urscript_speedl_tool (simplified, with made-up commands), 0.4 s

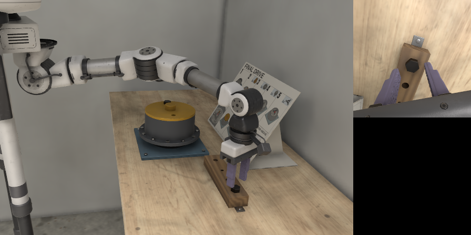R 186 502 808, 0 100 1, -74 1 -67, 43. Base. Camera 574, 1 37 93, 100 -4 0

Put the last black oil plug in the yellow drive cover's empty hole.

speedl(in_tool([-0.001, 0.000, 0.042, 0.00, 0.00, -0.01]), a=5)
rq_move(227)
set_base([0.000, 0.000, 0.000])
